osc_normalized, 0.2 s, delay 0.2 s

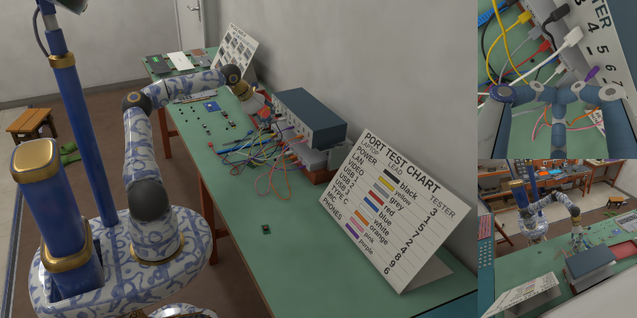R 559 323 996, 55 -3 -83, 36 -89 27, 0, tips 0 -7 133, 6 4 131, -7 6 134. Base. Camera 28 -838 1722, 27 77 -57, 94 -35 -3

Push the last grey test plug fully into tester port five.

[0.097, 0.003, -0.041, 0.021, -0.002, -0.004, 0.87, 0.000, 0.018, -0.018, -0.018, -0.010, -0.024, 0.019, -0.010, -0.028, 0.000, 0.000, 0.000]
